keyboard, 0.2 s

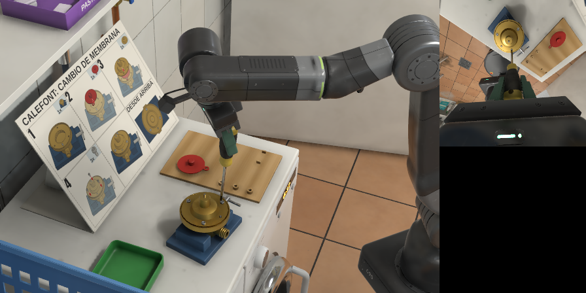R 28 907 1048, 24 97 8, -34 1 94, 33. Camera 1152, 1 66 75, 100 -1 0

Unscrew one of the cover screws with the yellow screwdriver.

> d2 f2 x33
